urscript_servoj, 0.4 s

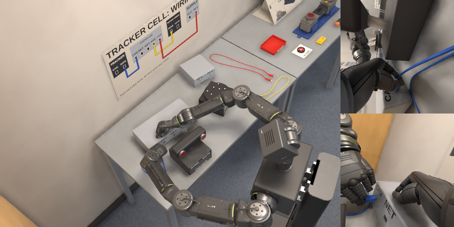R joints 84 33 -104 72 76 -2 39, 695 -66 86, 28 55 -79, 84 26 47, 0, tips 16 42 101, 13 48 107, 6 38 52, -8 36 47, -18 35 42. L joints 77 15 -84 48 123 -54 -110, 662 4 45, 49 -25 -83, 42 91 -3, 0, tips 17 -36 104, 15 -48 106, 6 -38 53, -8 -35 48, -18 -35 43. Torso joints 700. Base. Camera 12 752 1663, 35 -49 -79, -88 -45 -11
servoj([1.4610, 0.5760, -1.8080, 1.2632, 1.3187, -0.0429, 0.6873]) # right
rq_move(255) # right
set_thumb([0.016, 0.042, 0.101]) # right
set_index([0.013, 0.048, 0.107]) # right
set_middle([0.006, 0.038, 0.052]) # right
set_ring([-0.008, 0.036, 0.047]) # right
set_little([-0.018, 0.035, 0.042]) # right
servoj([1.3476, 0.2636, -1.4732, 0.8304, 2.1424, -0.9344, -1.9273]) # left
rq_move(255) # left
set_thumb([0.017, -0.036, 0.104]) # left
set_index([0.015, -0.048, 0.106]) # left
set_middle([0.006, -0.038, 0.053]) # left
set_ring([-0.008, -0.035, 0.048]) # left
set_little([-0.018, -0.035, 0.043]) # left
set_torso([0.700])
set_base([0.000, 0.000, 0.0000])

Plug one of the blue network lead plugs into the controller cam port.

servoj([1.4968, 0.5504, -1.8973, 1.2413, 1.3699, -0.0018, 0.6962]) # right
set_thumb([0.015, 0.050, 0.098]) # right
set_index([0.018, 0.024, 0.096]) # right
set_ring([-0.008, 0.035, 0.047]) # right
set_little([-0.018, 0.034, 0.043]) # right
servoj([1.3476, 0.1929, -1.4520, 0.6964, 2.1556, -0.9701, -1.9859]) # left
rq_move(253) # left
set_thumb([0.015, -0.053, 0.097]) # left
set_index([0.017, -0.028, 0.097]) # left
set_ring([-0.009, -0.035, 0.048]) # left
set_base([0.000, 0.000, -0.0003])
